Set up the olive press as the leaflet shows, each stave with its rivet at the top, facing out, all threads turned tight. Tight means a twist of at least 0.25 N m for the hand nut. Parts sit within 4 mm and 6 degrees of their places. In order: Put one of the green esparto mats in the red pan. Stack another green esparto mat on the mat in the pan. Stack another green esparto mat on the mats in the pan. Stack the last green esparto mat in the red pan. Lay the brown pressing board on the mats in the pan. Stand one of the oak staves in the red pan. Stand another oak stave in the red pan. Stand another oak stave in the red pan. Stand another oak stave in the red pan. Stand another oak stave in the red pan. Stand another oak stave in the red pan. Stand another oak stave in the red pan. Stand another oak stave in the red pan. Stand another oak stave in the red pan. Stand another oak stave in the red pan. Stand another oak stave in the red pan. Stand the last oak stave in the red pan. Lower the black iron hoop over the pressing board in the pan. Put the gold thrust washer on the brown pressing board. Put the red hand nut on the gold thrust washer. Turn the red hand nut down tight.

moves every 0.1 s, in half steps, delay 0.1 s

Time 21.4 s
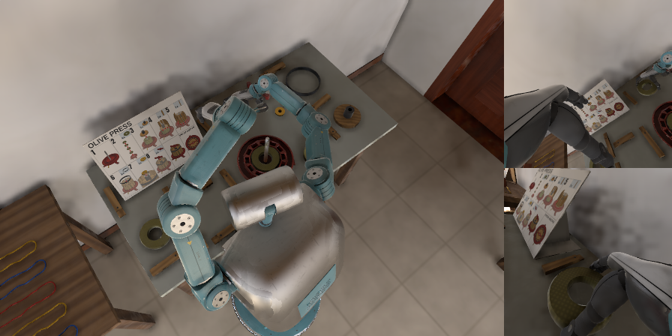C564 R493826476482591462408498539096t515481619i521611621m504609623e574789435 L484712383500600500570500428096t515512623i521394624m504394625e463701316

R513426475498474502500
R517406464498468502500t498510502i499481505
R524400456498464502500
R526402450498462500500e500462508
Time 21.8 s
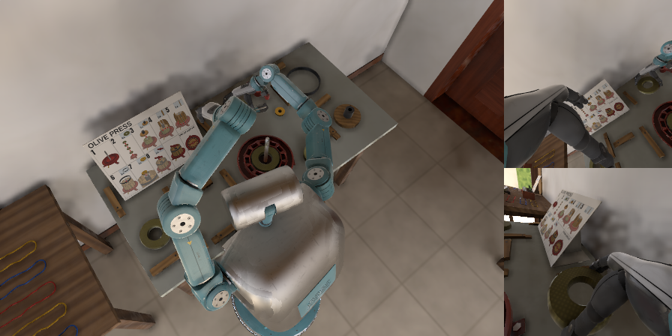C564 R497807468489590458402496518096t515481619i522611621m504609623e574782437 L484712383500600500570500428096t515512623i521394624m504394625e463701316

R529408443498462500500e506464507
R532412438498462500500e507468505
R535418432496462501500
R538422427496462501500t499509502m501492502
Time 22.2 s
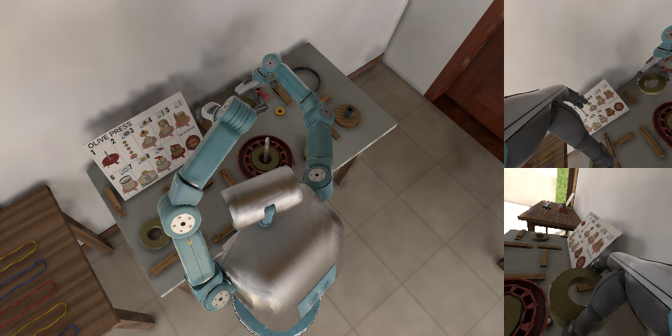C564 R504788456500590456401496491096t514483620i522602624m503610623e575776438 L484712383500600500570500428096t515512623i521394624m504394625e463702316

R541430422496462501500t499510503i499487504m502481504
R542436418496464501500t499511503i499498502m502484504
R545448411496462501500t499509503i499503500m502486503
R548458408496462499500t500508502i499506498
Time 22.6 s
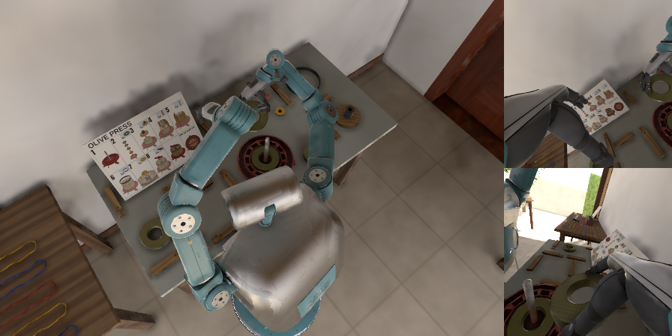C564 R513775438511589456407494465096t514484621i521595627m503611625e578773437 L484712383500600500570500428096t515512623i521394624m504394625e463702316

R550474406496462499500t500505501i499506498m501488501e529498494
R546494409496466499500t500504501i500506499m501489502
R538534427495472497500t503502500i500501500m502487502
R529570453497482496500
